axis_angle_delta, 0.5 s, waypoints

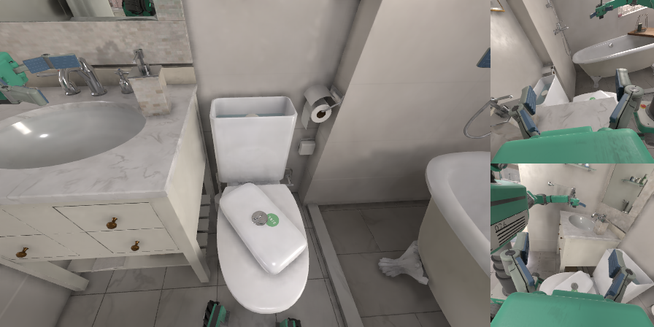R 388 -257 1139, -4 100 -7, 100 4 -2, 116. L 413 399 1085, 32 -94 -8, -95 -31 -9, 116. Base. Camera 121 18 1219, 70 12 -71, 17 -99 0

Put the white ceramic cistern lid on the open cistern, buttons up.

right position: 0.0 0.0 0.0; rotation: -0.87 -0.41 0.29 0.2
left position: 0.1 -0.1 0.0; rotation: -0.99 0.06 0.14 0.1
base: 5.0 -11.0 10.6
